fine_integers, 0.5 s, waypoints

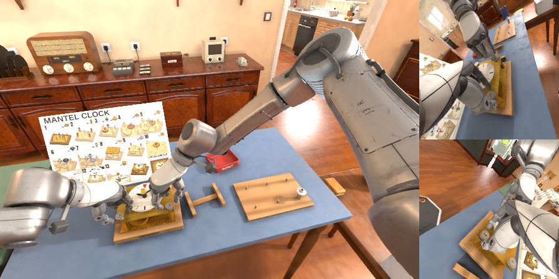R 532 -11 107, -1 3 -100, -21 98 3, 18, tips 15 27 134, 17 75 136, 7 47 77, -11 44 69. L 532 132 103, 1 -2 -100, -46 89 -3, 19, tips 15 -26 134, 17 -76 136, 7 -46 77, -11 -44 68. Base. Camera 139 -23 636, 76 -23 -61, -28 -96 0
53172,-1121,10676,3233,-31155,-417,1829,1465,2671,13401,1683,7546,13552,668,4694,7659,-1066,4351,6912,53211,13160,10310,-7373,30443,-374,1853,1457,-2627,13410,1660,-7551,13569,673,-4649,7667,-1091,-4437,6799,0,0,0

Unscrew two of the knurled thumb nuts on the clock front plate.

53179,-1155,10689,-1877,-31341,-605,1821,1448,2677,13400,1594,7498,13549,698,4689,7958,-1068,4354,7093,53928,13269,10707,-2591,31202,-566,1921,1436,-2610,13410,1640,-7455,13568,688,-4739,8029,-1094,-4390,7035,15,18,2
